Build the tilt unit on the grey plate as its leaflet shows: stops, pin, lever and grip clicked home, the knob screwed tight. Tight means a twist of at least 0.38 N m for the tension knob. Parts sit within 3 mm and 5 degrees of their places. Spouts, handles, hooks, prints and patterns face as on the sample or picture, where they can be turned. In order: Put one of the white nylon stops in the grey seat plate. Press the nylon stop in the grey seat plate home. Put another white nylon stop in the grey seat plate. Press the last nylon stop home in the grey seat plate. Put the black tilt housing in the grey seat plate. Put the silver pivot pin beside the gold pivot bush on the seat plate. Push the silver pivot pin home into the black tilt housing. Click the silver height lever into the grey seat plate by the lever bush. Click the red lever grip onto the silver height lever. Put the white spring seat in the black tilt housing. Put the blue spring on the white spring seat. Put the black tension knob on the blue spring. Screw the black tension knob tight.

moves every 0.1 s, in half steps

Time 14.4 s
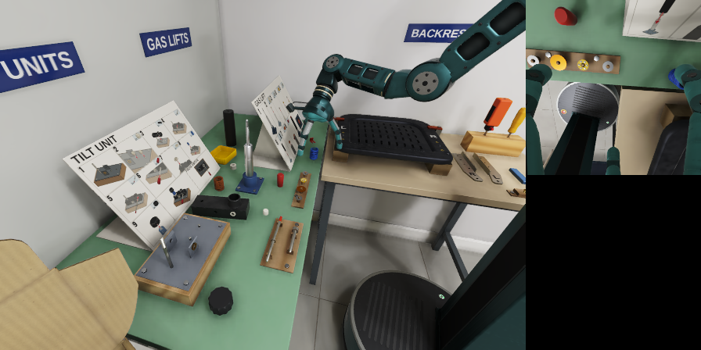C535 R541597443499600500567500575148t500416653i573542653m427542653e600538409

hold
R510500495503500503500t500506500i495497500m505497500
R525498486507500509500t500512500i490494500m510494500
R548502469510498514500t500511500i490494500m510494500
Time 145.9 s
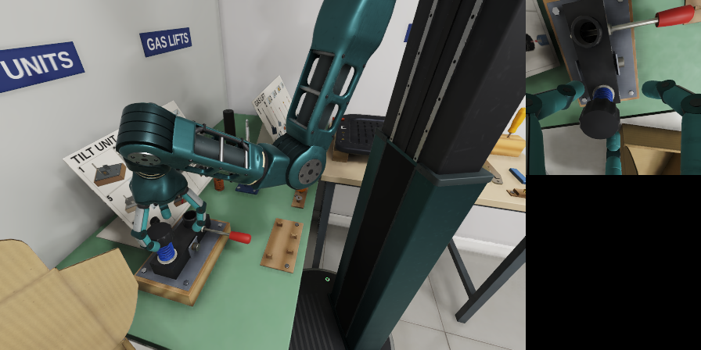C535 R449591341500600500557500418079t500453652i540523653m456525653e513561354

R455500528500492500500
R459500534500492500500m506497499
R472500541500494500500m508495499
R488500549502494501500m509495499
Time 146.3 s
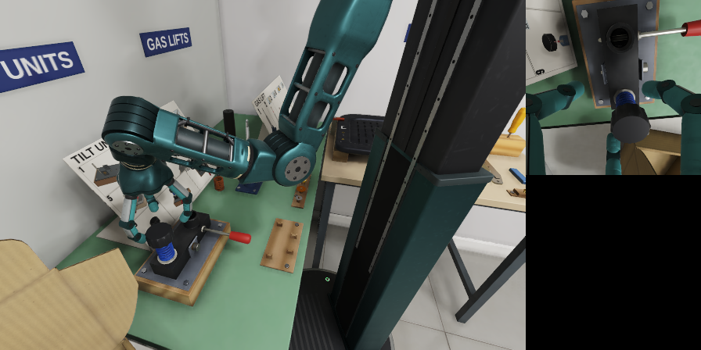C535 R441592347501600500561500421081t500453652i540523653m454526653e509560355

R510500547502492501500m510494499
R531500537500492500500m511494499
R545500521500490500500m512493499
R552500503501488498500
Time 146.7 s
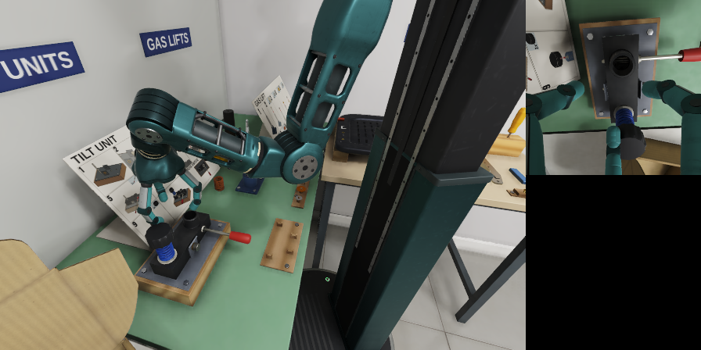C535 R446591355499600500565501424070t500453652i540523653m468519651e514562359

R548502486501488498500m501500500
R540504472501488498500m496502501
R523506462501488498500m493504502
R508506456500490500500m490506502
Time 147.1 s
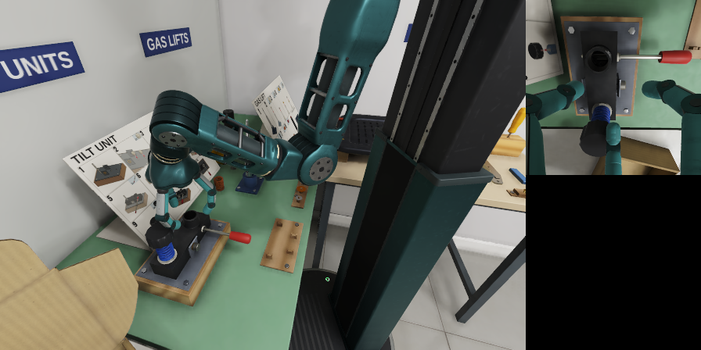C535 R454591349500600501571500429066t500453652i540523653m473516650e520564360

R487504456500492500500m487508503
R467504462500492500500m483510503
R448504474500492500500m480511503
R436504489499494502500m481511502
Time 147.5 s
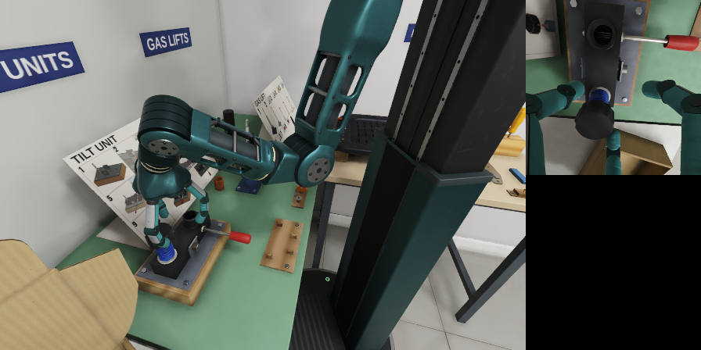C535 R449591342500600500576500435079t500453652i540523653m456525653e516563357

R434506509502496501500m490506501
R449504521500496500500m497502500
R469498531499494502500m504498500
R486496537501492503500m508495499
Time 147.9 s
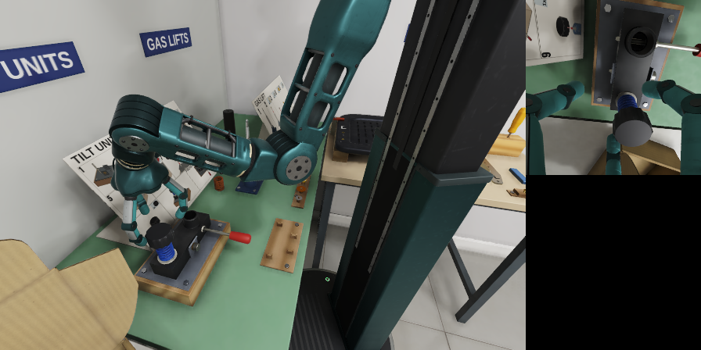C535 R439592348500600500579500438083t500453652i540523653m451528653e510561357

R503496537501492503500m509495499
R517500539500492500500m511494499
R535502532499490497500m513492499
R552500520500488496500m514492499
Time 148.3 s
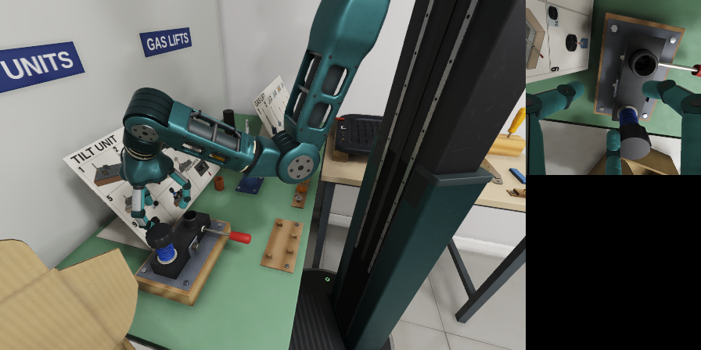C535 R440592355500600500581500442074t500453652i540523653m463521652e513562360

R564500501501486498500m507496499
R554500482502488501500
R535504464501488498500m496502501
R514506456501490498500m494504502
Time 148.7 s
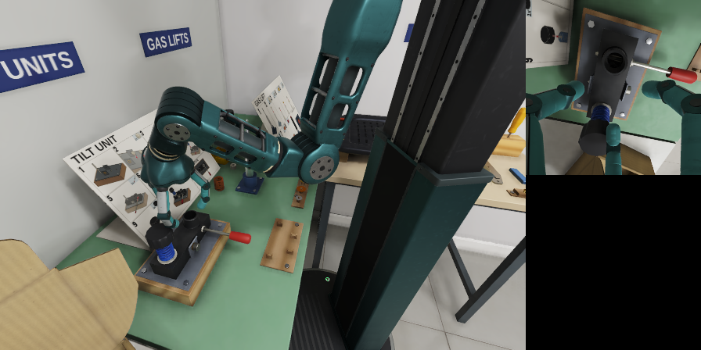C535 R451591351500600500586500448067t500453652i540523653m472516650e521564361

R495504457501490498500m490506502
R478504457500492500500m485509503
R459504461499492502500m480511504
R442502467499492502500m476514504
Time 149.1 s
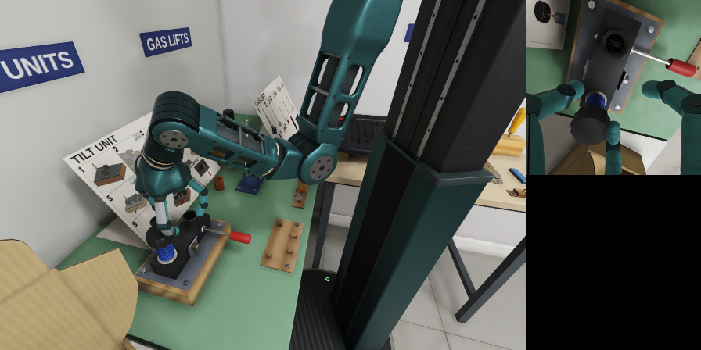C535 R451592345502600501590499456069t500453652i540523653m469518651e519563359

R424500480499496504500m474515504
R426508504500498500500m488507500
R448506525500496500500m495503500
R473496537499494502500m507496500
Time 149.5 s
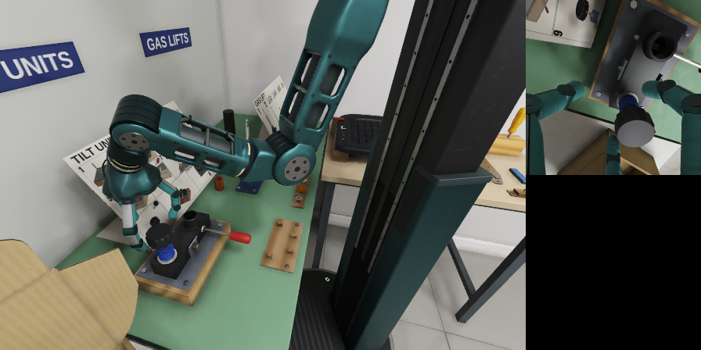C535 R436593346501600500592499460085t500453652i540523653m448530653e510561358

R498492540499492502500m511494500
R512496537501492503500m511494500
R528502534503490499500m514492499
R547502528500488496500m514492498
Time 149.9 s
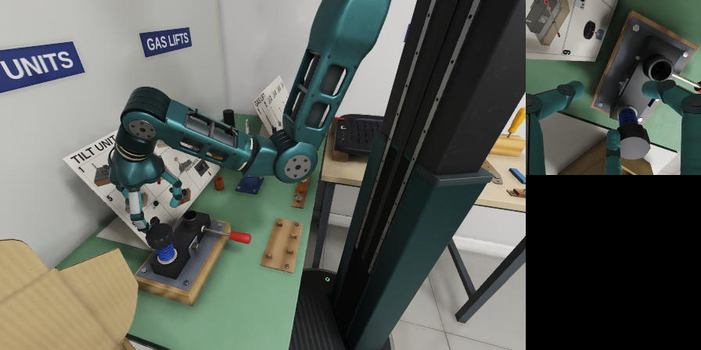C535 R435592352499600501593502462077t500453652i540523653m459524653e511562361

R561502514499486497500m507496499
R559502497500486500500m499501500
R545504476503488499500m495503501
R526504461503490499500m493504501
